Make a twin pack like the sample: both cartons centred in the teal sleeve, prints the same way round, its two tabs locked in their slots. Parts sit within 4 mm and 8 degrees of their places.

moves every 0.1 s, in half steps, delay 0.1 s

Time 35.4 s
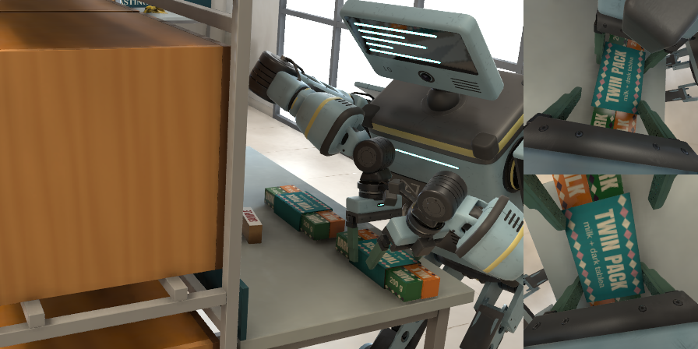C519 R566662595508598484410500456091e509581651 L573655576479583552591497542100e650646526

hold
L510498492
R500500500500500500503 L521472483491500506500
R500500500 L540458467491500506500
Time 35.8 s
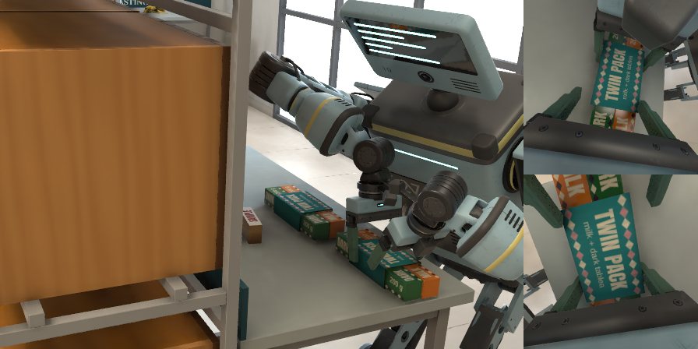C519 R566662595508598484410500456092e509581651 L575653574479584551591498542100e651644525

L551462457492500502500
L537478470
hold
hold
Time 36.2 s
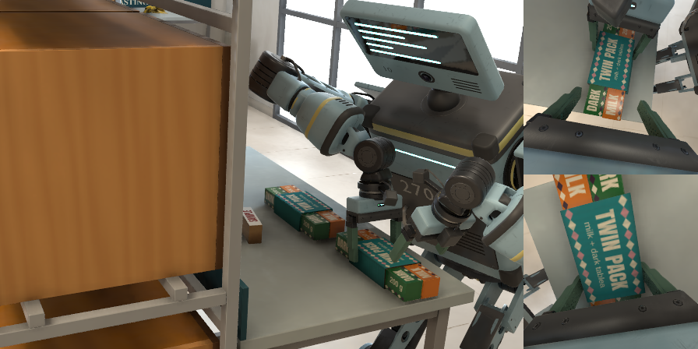C519 R566662595508598484410500456094e509581651 L583648568478585548591500542100e658640523

hold
hold
hold
R500500500500500500516 L505496496498500499500
R498498499 L512490489497500498500
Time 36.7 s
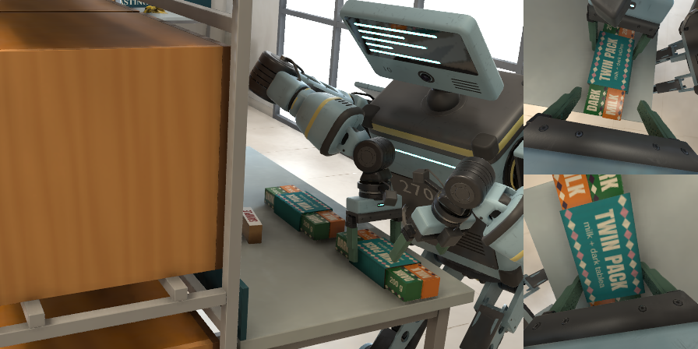C519 R566662595508598484410500456094e509580651 L582648568478585548591500542100e659640523

R498482499e501486506 L518484484494500498500
R500460500e503474514 L523478480494500498500
R500434507e505464525 L527476478492500497500
R503418517504500501500 L527478478493500496500e522470493
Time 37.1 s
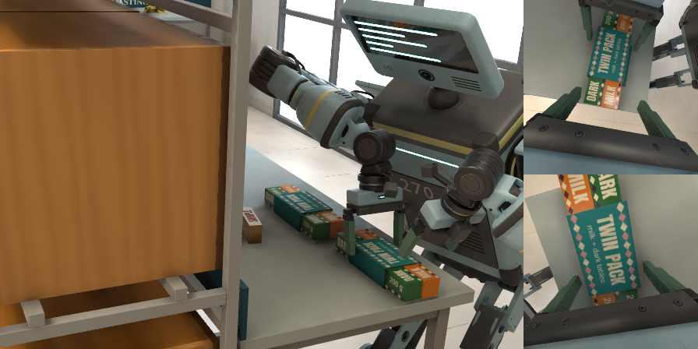C519 R566657596508598484410500456110e509578653 L587644565479587544591500542100e661636523

R507414532508500503500e500474529 L526476479492500497500e527460492
R510422546509500504500e493488524 L527478478492500497500e526466494
R508438544509500504500e490498518 L527478478493500496500e522474496
R506456531e492504509 L526478479493500496500e522472496
